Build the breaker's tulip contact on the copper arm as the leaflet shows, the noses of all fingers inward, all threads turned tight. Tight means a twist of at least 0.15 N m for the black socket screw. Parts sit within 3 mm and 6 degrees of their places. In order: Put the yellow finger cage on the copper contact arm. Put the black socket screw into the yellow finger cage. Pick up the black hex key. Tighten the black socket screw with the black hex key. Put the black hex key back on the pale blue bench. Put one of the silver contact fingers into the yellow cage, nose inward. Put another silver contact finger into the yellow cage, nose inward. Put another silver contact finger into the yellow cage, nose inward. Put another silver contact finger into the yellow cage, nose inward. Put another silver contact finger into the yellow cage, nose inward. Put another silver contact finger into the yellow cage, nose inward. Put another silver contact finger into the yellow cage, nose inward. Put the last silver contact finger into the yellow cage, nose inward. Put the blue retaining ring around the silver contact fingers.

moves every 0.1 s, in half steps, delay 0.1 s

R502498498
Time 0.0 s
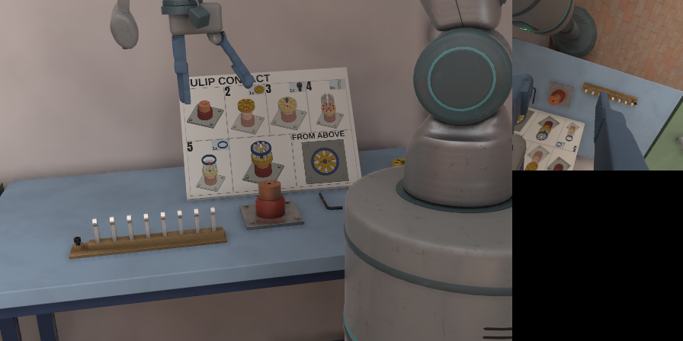C518 R472546495500600500401500484090e548433461

R527496524505510505500
R565494565516528513500
R593492592522540519500
R599492599521542521500
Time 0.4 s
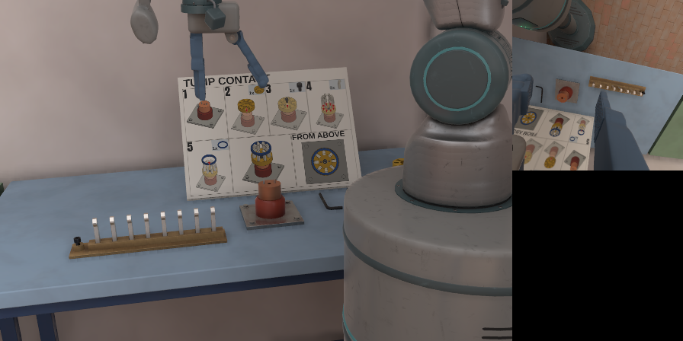C518 R481546504494600508400494497090e554431460

R595494600521540521500
R593494600519540521500
R594494599517542521500
R598496599515542518500
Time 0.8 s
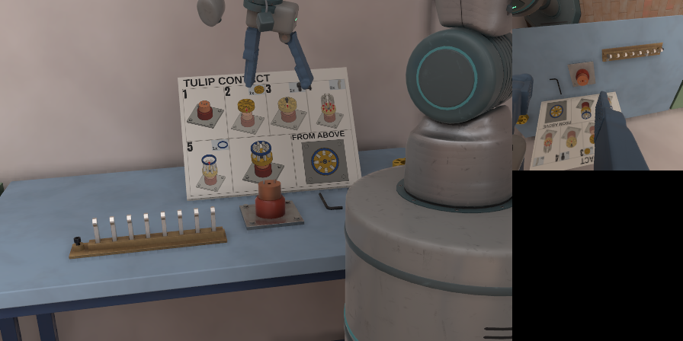C518 R501545526482595524406476525090e568429455

R600498599511540515500
R598500598509540511500
R597504598505542506500
R599508597501542504500
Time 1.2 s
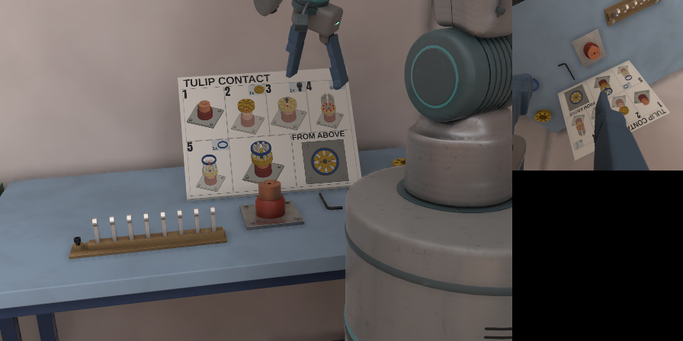C518 R522545547481592535421464549090e570429455

R600510598501542504500
R602510596500542503500
R602512595500542503500
R599514595500542504500
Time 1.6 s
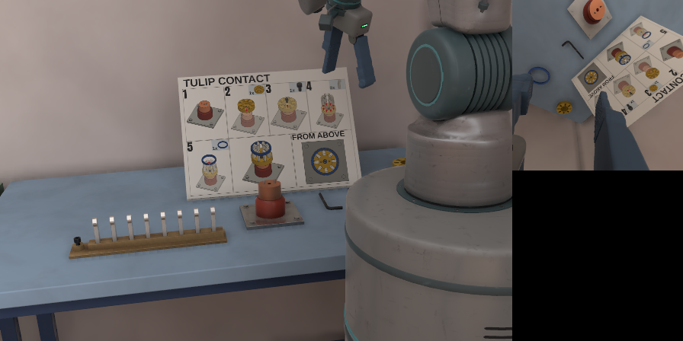C518 R546548571489591539444462573090e568431471

R597516596497540505500
R599518597496540505500
R599522594494540504500
R598524593492540506500
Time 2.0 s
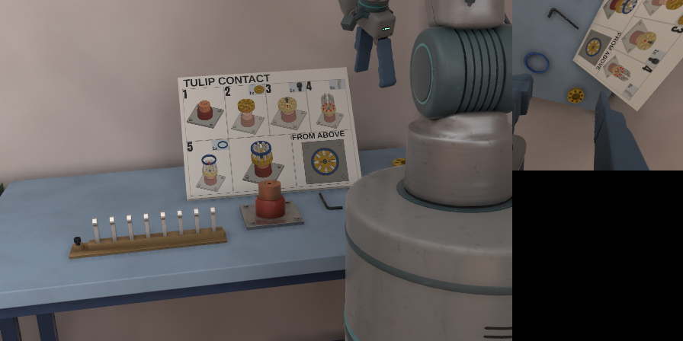C518 R565552589496592538466463586090e570435485

R597524593493540507500
R596526593493540505500
R596526594494540506500
R594526594494542506500
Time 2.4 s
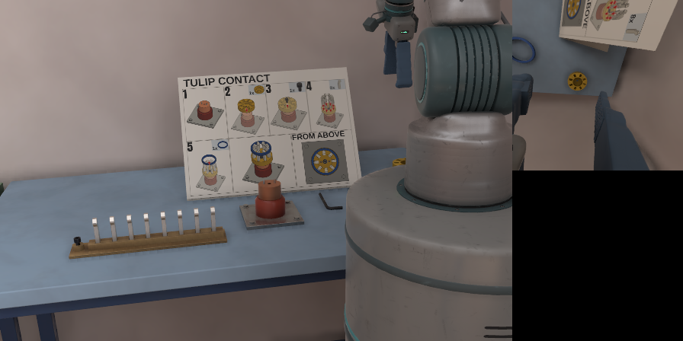C518 R586558609501595532495468595090e577445505

R571520568496530502500
R531508529498514500500
hold
hold
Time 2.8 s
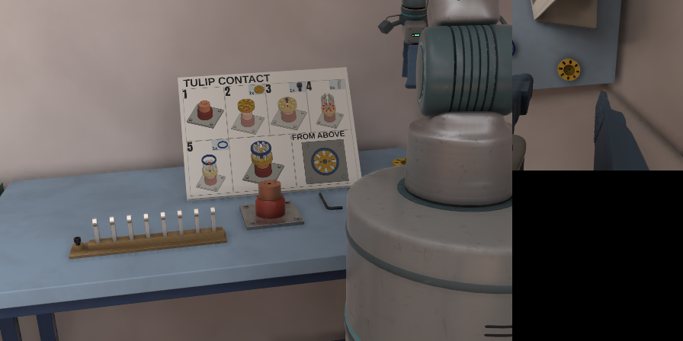C518 R598562621503596528513472595090e583455518

hold
hold
R498498500
hold
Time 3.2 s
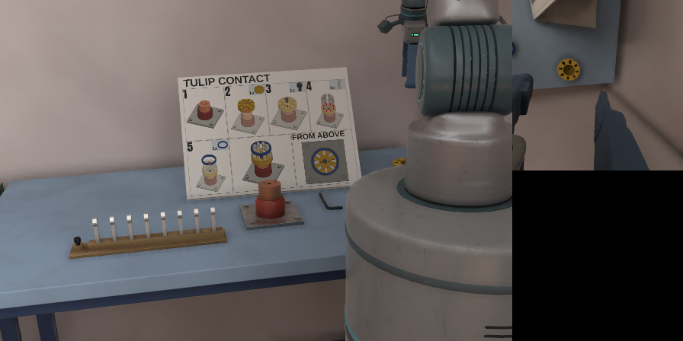C518 R598561621504596529513471595090e583455518

hold
R497496497
R497500497
R498508499e499516504
R500520498e499530504
R500532498e499542504
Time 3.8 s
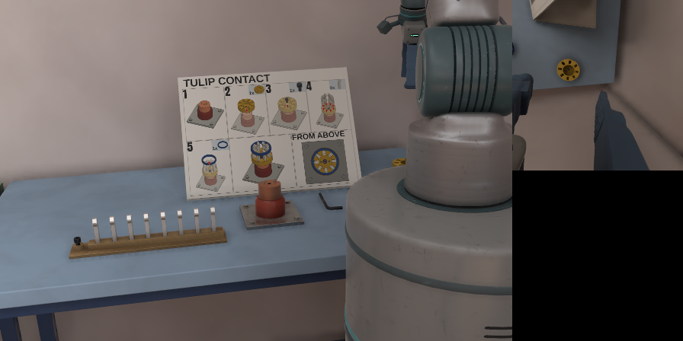C518 R598563621504596529513471595090e583458518

R500542498e499546504
R497550497e500550508
R497548497e499548506
R499542496e499546504
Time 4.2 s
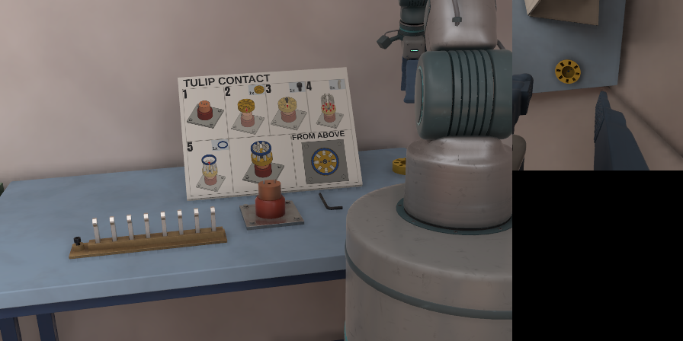C518 R598572621504596529513471595090e583465519

R500538498e499546504
R500538498e499546504
R498538499e499546504
R498538499e499546504
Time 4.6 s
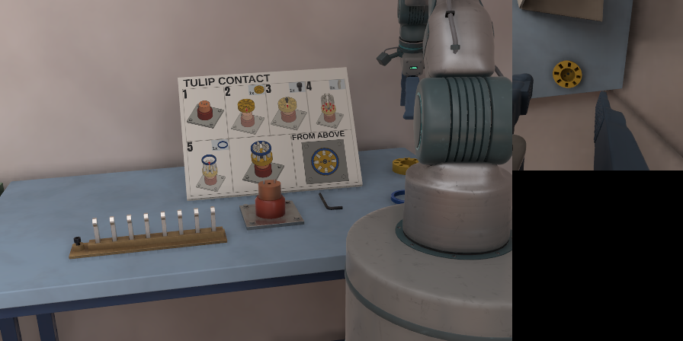C518 R598582621504596529513471595090e583475519

R500538498e499546504
R499540496e499546504
R499538496e499544504
R498534499e499542504
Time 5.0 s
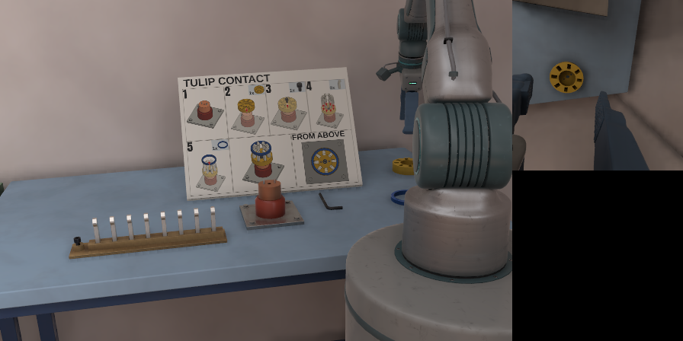C518 R598591621504596529513471595090e583484519

R498532499e499542504
R500536498e499544504
R499538496e499544504
R500536498e499544504
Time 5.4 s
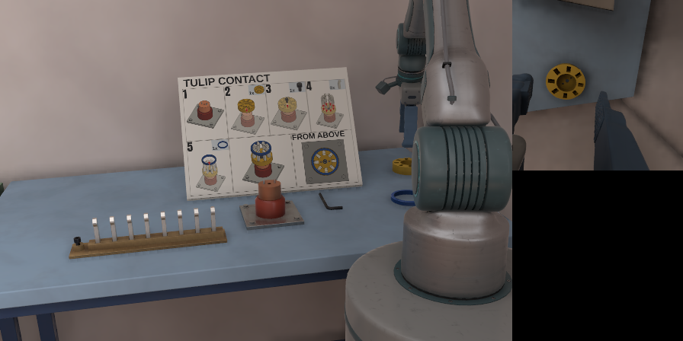C518 R598599621504596529513471595090e583492519

R498528499e498542500
R498518499e498534499
hold
hold
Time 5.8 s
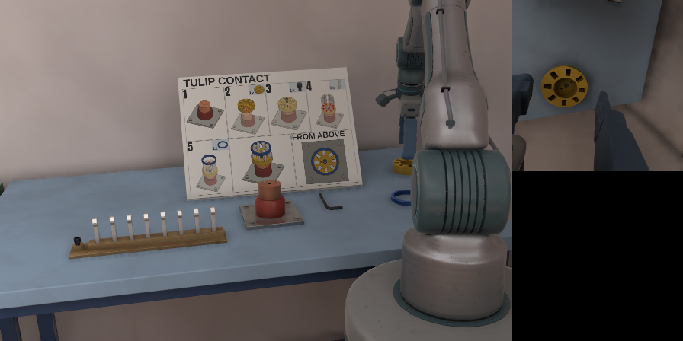C518 R598606621504596529513471595090e583500518

hold
hold
hold
hold
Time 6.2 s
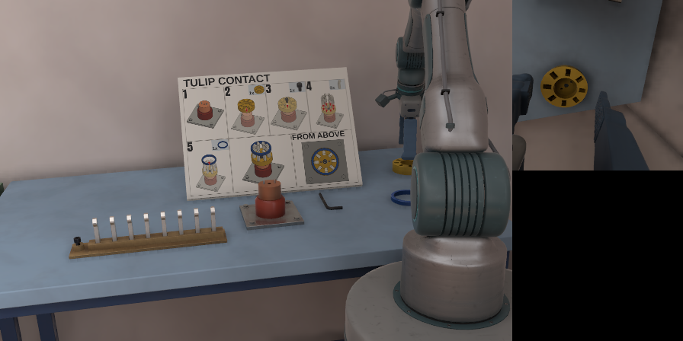C518 R598606621504596529513471595090e583500518

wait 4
R499496496
hold
R499496496
hold
hold
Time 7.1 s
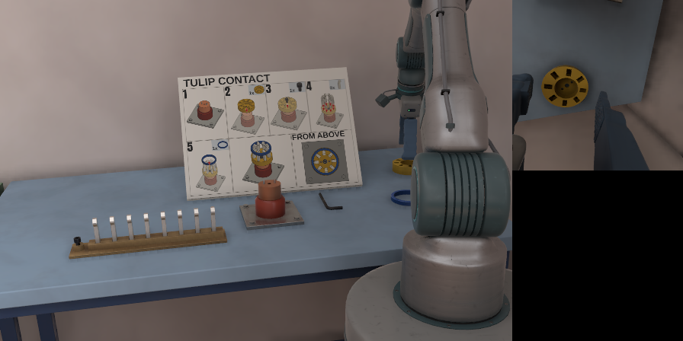C518 R598606621504596529513471595090e583500518

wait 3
R502514491
R503532487
R502538491
R501534496
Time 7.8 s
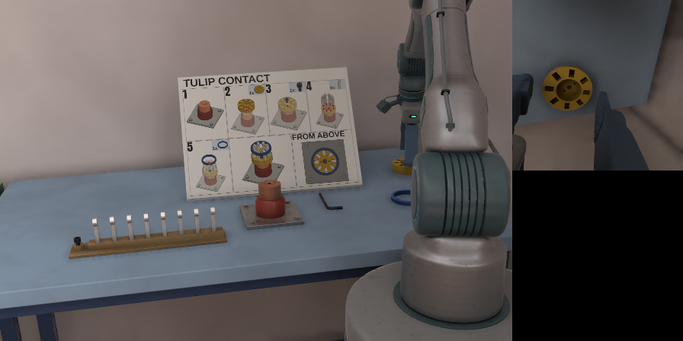C518 R598611619504596529513471595090e583501518

R499526496
R499516494
R497506495
hold
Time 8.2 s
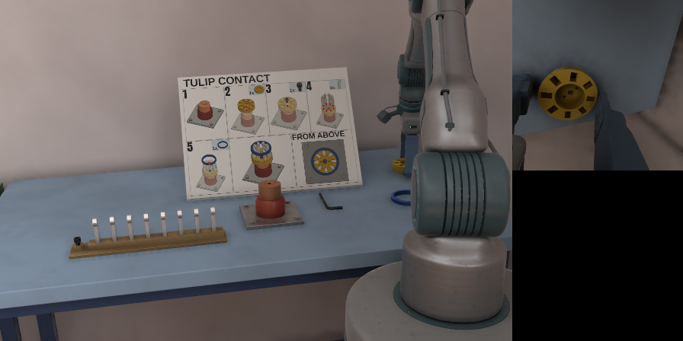C518 R599616619504596529513471595090e583503521

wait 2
R500498498500500500460
R500498498500500500460
R499498496500500500460
R500496498500500500460
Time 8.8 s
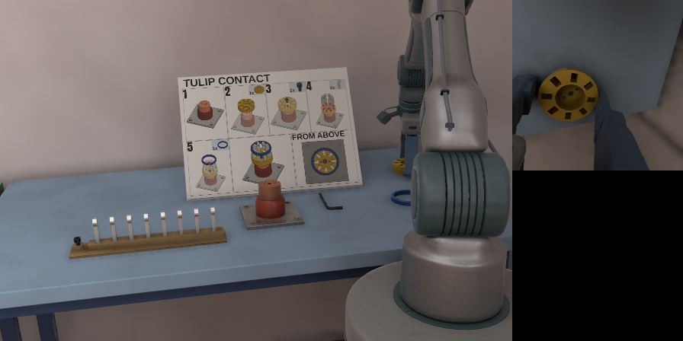C518 R598616619504596528513471595081e583503521

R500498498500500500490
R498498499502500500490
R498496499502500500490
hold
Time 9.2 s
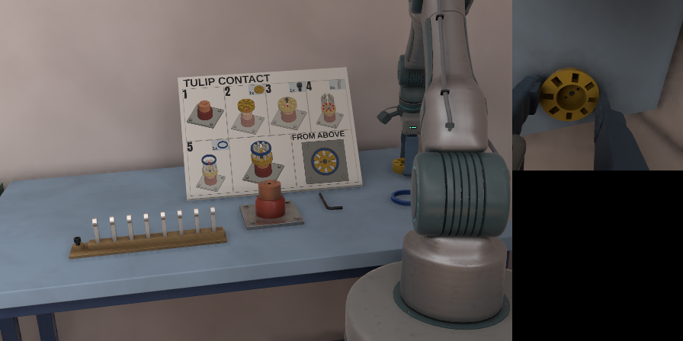C518 R599616619504596529513471595080e583503521

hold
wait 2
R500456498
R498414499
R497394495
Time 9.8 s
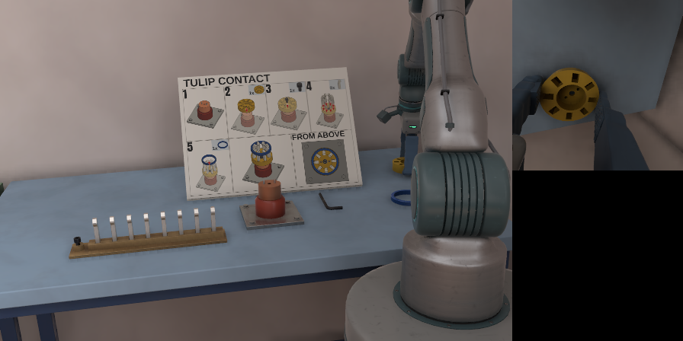C518 R599614619504596529513471595080e583502519

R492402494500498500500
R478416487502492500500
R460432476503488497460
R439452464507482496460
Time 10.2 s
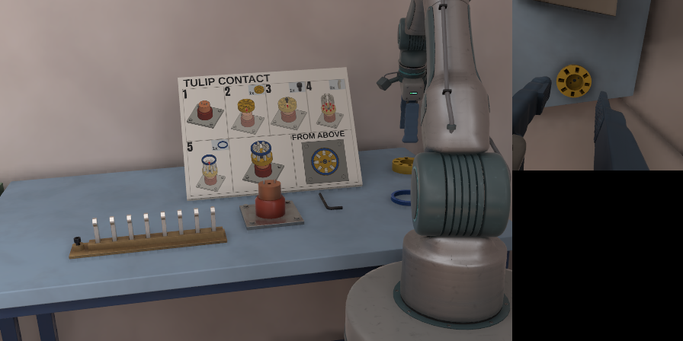C518 R597593618503595530511470595070e581494511

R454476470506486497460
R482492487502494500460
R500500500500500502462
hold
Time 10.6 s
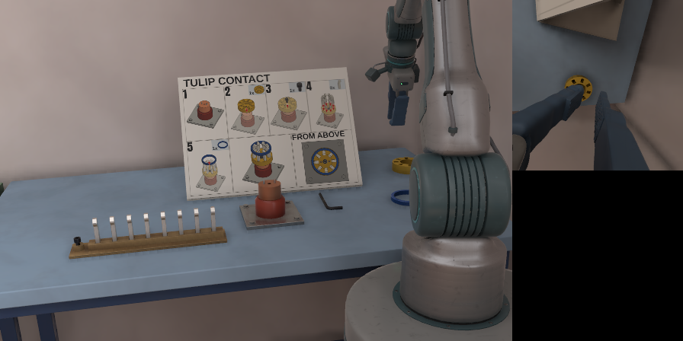C518 R588587612502594534502466594022e578489503

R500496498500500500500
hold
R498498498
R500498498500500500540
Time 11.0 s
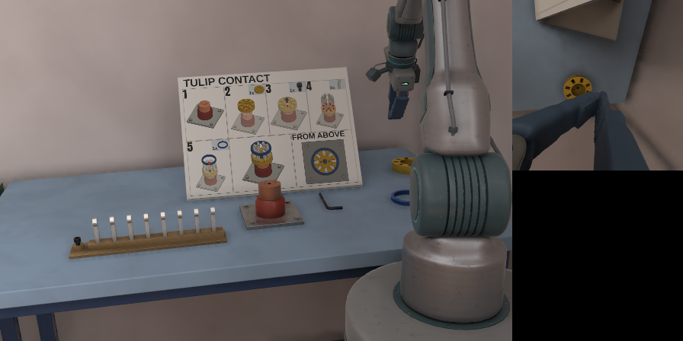C518 R588587613502594533502467594000e578489503

R515500510486500500540
R536506526468500502540
R542542533480498502540
R537576531510498501540
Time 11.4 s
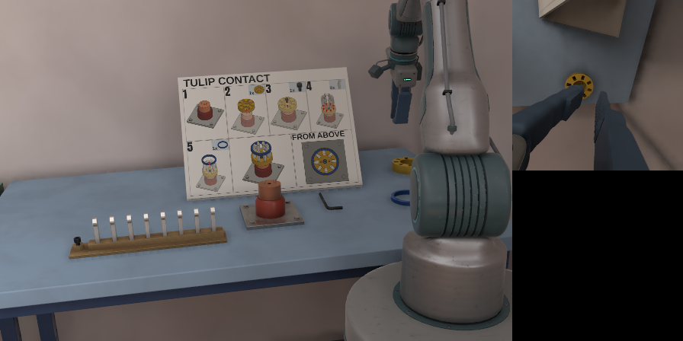C518 R592587615501597523502477597038e580494511

R521580516520500500539
R510568505
R502544502504500500500
hold
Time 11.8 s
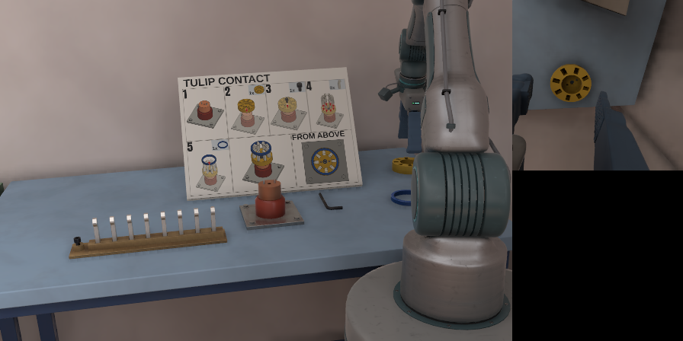C518 R597604620500596528502472596090e583500517

hold
hold
hold
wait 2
R498516500
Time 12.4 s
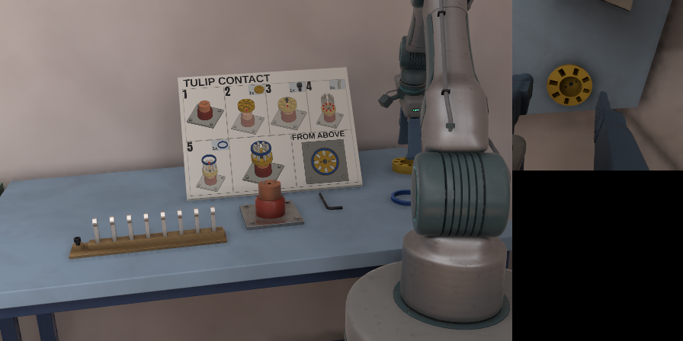C518 R597606621500596529501471596090e583500518

R498534502
R498540500
R500532498
R499524494
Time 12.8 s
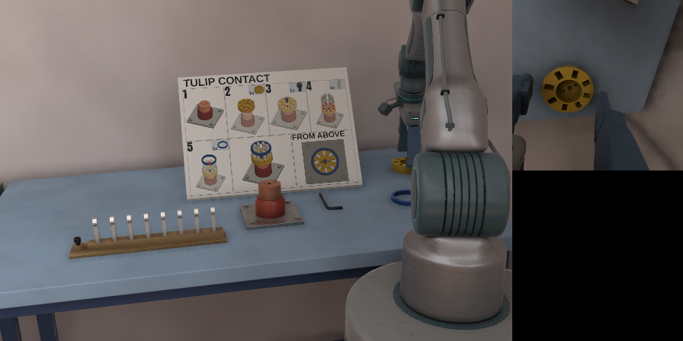C518 R597612621500596529501471596090e584503520

R499518494
hold
hold
R498496496
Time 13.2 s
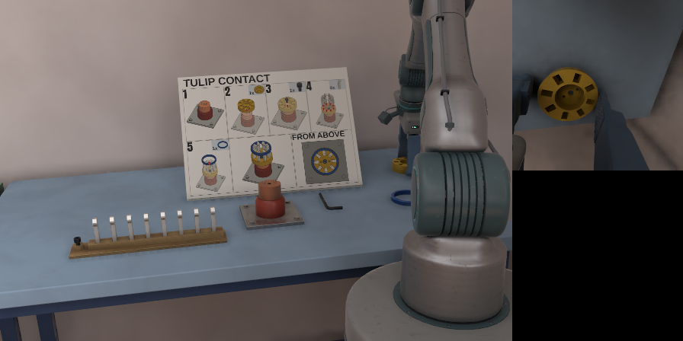C518 R598617621500596529501471596090e584504522

hold
R498498498502500500460
R500496498502500500460
R500496498500500500460
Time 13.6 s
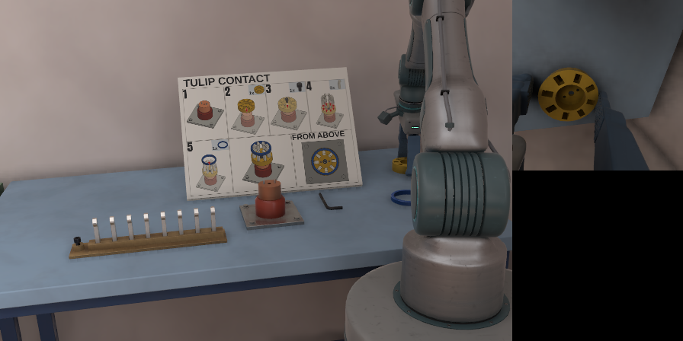C518 R597617621500596529501471596089e584504521

R498500502500500500460
R498498500500500500490
R498498498502500500490
R500498498502500500490
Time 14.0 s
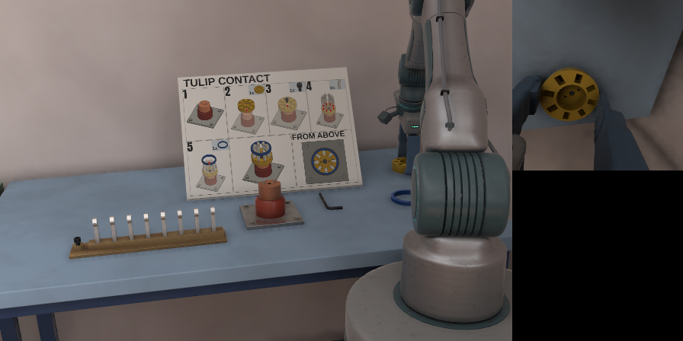C518 R597616621500596529501471596079e584504522

hold
hold
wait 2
R498460498
R498420498
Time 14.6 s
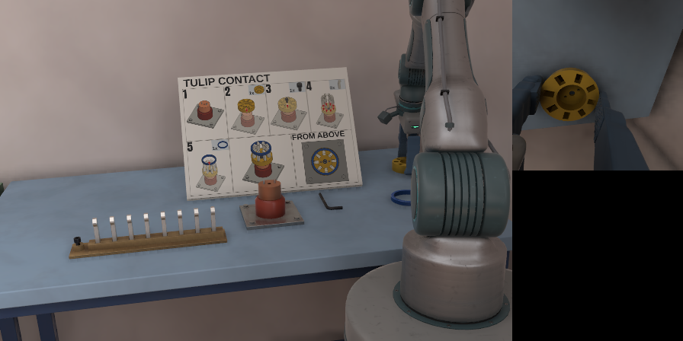C518 R597616621500596529502471596079e584504522

R498400496
R495408494
R485418492502496498500
R470430483504492498500
